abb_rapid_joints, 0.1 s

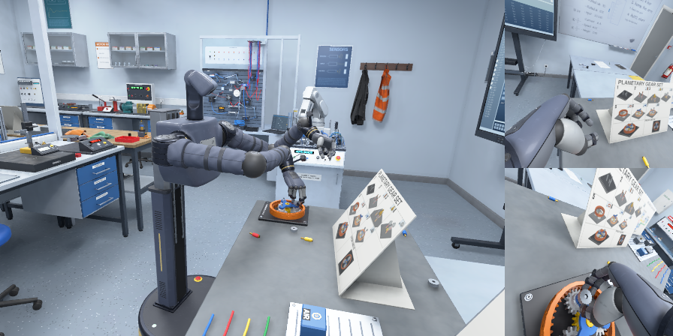R joints 86 -6 -94 84 57 -110 126, 503 82 65, 0 -1 -100, 77 -64 1, 20, tips 12 28 124, 24 64 125, 6 62 124, -10 43 56, -22 42 51. L joints 51 49 -23 109 67 -70 68, 594 199 255, 17 -75 -64, -97 -22 0, 4, tips 15 -33 124, 15 -61 125, 7 -44 74, -10 -41 66, -22 -39 60. Torso joints 655. Base. Camera 771 -1105 562, -36 89 -28, 92 38 3
T_ROB_R: MoveAbsJ [85.9,-5.9,-93.8,84.4,56.9,-109.8,125.8], vmax, fine, tool0;
T_ROB_R: g_MoveTo 20.1;
T_ROB_R: Set_thumb [12.2,27.6,123.9];
T_ROB_R: Set_index [24.1,63.8,125.2];
T_ROB_R: Set_middle [6.1,61.7,123.7];
T_ROB_R: Set_ring [-10.0,42.5,56.1];
T_ROB_R: Set_little [-21.8,41.5,50.8];
T_ROB_L: MoveAbsJ [50.6,48.9,-23.2,108.8,67.3,-69.9,68.5], vmax, fine, tool0;
T_ROB_L: g_MoveTo 4.4;
T_ROB_L: Set_thumb [14.9,-33.0,124.2];
T_ROB_L: Set_index [15.4,-61.1,125.2];
T_ROB_L: Set_middle [6.6,-43.7,74.2];
T_ROB_L: Set_ring [-10.2,-40.6,66.5];
T_ROB_L: Set_little [-21.7,-38.7,59.8];
Set_torso [655.2];
Set_base [0.0,0.0,0.0];

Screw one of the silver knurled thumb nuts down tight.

T_ROB_R: MoveAbsJ [86.5,-3.8,-94.3,87.7,55.5,-106.1,120.7], vmax, fine, tool0;
T_ROB_R: g_MoveTo 24.1;
T_ROB_R: Set_thumb [11.6,25.1,124.0];
T_ROB_R: Set_index [24.1,66.3,125.2];
T_ROB_R: Set_middle [6.1,64.6,123.7];
T_ROB_R: Set_ring [-10.1,42.7,55.9];
T_ROB_R: Set_little [-21.1,40.7,51.5];
T_ROB_L: g_MoveTo 4.1;
T_ROB_L: Set_thumb [15.0,-33.0,124.2];
T_ROB_L: Set_index [15.1,-60.9,125.1];
T_ROB_L: Set_middle [6.5,-43.8,74.2];
T_ROB_L: Set_ring [-10.2,-40.6,65.9];
T_ROB_L: Set_little [-21.4,-38.6,59.9];
